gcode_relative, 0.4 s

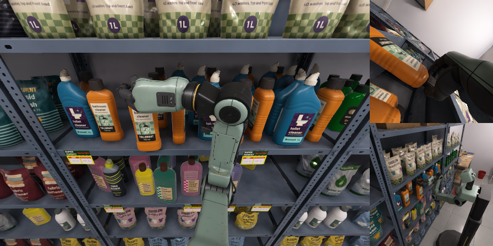R 532 126 1378, 86 52 4, -52 86 0, 37, tips 19 28 148, 31 84 150, 9 84 150, -13 52 68. Base. Head 0 31. Camera 121 0 1512, 85 0 -52, 0 -100 0

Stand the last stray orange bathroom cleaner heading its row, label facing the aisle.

G91 G1 X44.3 Y31.7 Z0.6 A-0.1 B-0.1 C-1.8 S21.5
